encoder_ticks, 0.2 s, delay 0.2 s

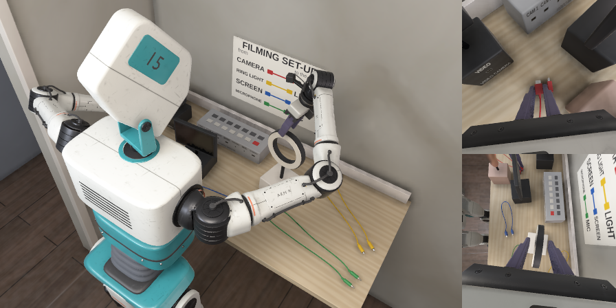R joints 90 34 -66 71 -85 98 -42, 574 -175 1104, 6 33 -94, 98 -18 0, 48. L joints 55 72 -84 98 -103 41 -5, 478 365 799, 34 -21 -91, -53 -85 0, 21. Torso joints 407. Base. Camera -405 -581 2049, 58 38 -72, 56 -82 2
3066,2440,1296,2850,1085,3157,1572,48,2672,2871,1096,3160,878,2513,1991,21,407,0,0,2048

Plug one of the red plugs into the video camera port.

3066,2441,1296,2851,1085,3158,1573,48,2705,2867,1109,3202,772,2605,2166,11,406,0,0,2048
